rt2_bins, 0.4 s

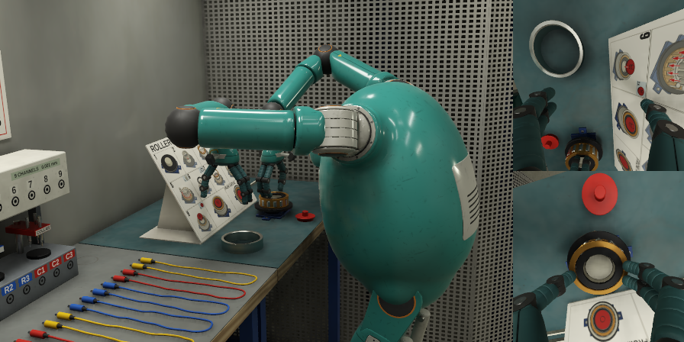R 379 -120 73, 0 0 -100, 7 100 0, 64, tips 0 -40 141, 12 41 142, -12 41 142. L 413 101 113, 0 0 -100, 100 0 0, 123, tips 0 71 146, 12 -69 147, -12 -70 146. Base. Camera -477 1485 577, 48 -84 -24, -87 -49 -3

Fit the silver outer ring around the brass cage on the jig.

0 128 128 131 128 128 128 125 128 127 128 128 127 127 128 128 128 128 128 128 128 128 128 5 128 128 128 128 128 128 128 128 128 128 128 128
